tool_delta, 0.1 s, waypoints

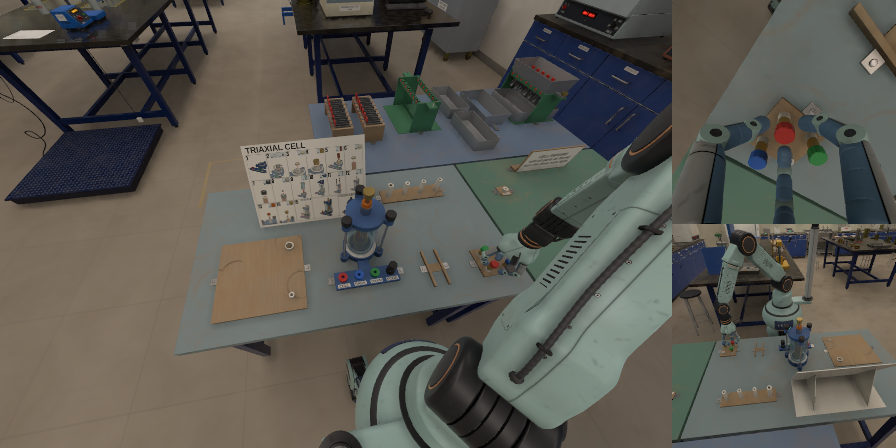R 517 670 307, 0 100 0, -33 0 94, 38, tips 0 -27 146, 24 13 146, -23 14 146. Base. Camera 718, 0 82 57, 100 0 0

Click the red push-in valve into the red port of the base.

R500500500500500501491t500505500i496498500m503498500 B500501500
